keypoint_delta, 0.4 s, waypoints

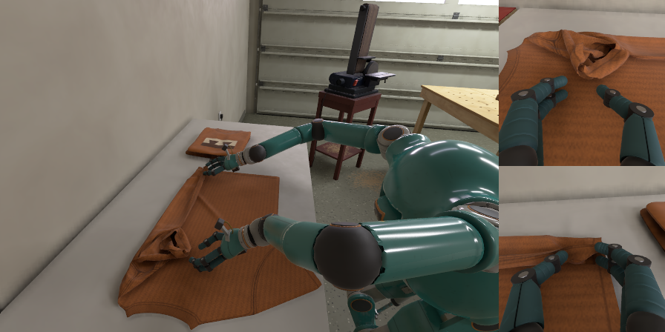R -157 590 1008, -89 43 13, 14 0 99, 40, tips 0 -30 146, 12 27 147, -12 28 147. L -118 591 535, -83 54 11, 14 2 99, 43, tips 0 31 145, 12 -29 147, -12 -29 147. Base. Camera 622, 2 49 87, 100 -4 0

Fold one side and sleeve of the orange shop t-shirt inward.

R502492500503504504502504495t500500500i500501500m500500500 L502494501499502493501502502t500499500i500501499m500500500
